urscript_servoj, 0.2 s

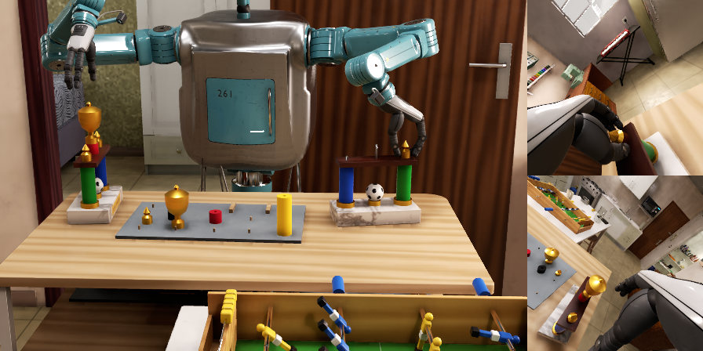R joints 85 69 -41 122 76 -98 44, 462 -329 317, 0 0 -100, 100 0 0, 96, tips 15 -12 123, 21 106 124, 4 106 125. L joints 118 60 -115 94 78 -111 144, 466 469 167, 0 0 -100, 43 -90 0, 25, tips 15 -26 125, 24 -67 126, 6 -67 125. Torso joints 264. Base. Camera 2275 473 617, -94 -18 -27, -19 98 -1
servoj([1.4911, 1.2097, -0.7143, 2.1249, 1.3325, -1.7164, 0.7690]) # right
rq_move(0) # right
set_thumb([0.015, -0.012, 0.123]) # right
set_index([0.021, 0.106, 0.124]) # right
set_middle([0.004, 0.106, 0.125]) # right
servoj([2.0534, 1.0419, -2.0129, 1.6354, 1.3630, -1.9367, 2.5209]) # left
rq_move(188) # left
set_thumb([0.015, -0.026, 0.125]) # left
set_index([0.024, -0.067, 0.126]) # left
set_middle([0.006, -0.067, 0.125]) # left
set_torso([0.264])
set_base([0.000, 0.000, 0.0000])

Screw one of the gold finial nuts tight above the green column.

servoj([1.4893, 1.2106, -0.7143, 2.1250, 1.3329, -1.7147, 0.7691]) # right
servoj([2.0471, 0.9155, -2.0869, 1.3386, 1.6479, -1.9905, 2.8617]) # left
rq_move(193) # left
set_thumb([0.015, -0.029, 0.124]) # left
set_index([0.024, -0.065, 0.126]) # left
set_middle([0.006, -0.065, 0.125]) # left
